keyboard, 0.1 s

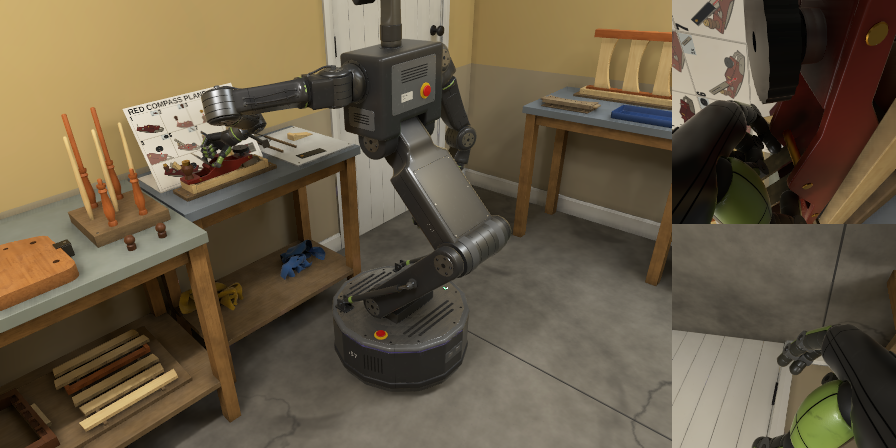R 302 1009 1934, -11 -4 99, -20 98 2, 70, tips 15 5 124, 24 89 125, 6 90 126, -10 40 66, -22 39 60. L -471 608 1584, -57 65 -50, 67 1 -75, 23, tips 16 -21 106, 17 -74 108, 6 -44 70, -10 -41 62, -21 -40 56. Base. Camera 1443, -3 48 88, 100 7 0

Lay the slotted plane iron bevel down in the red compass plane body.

R> x1 L> x15
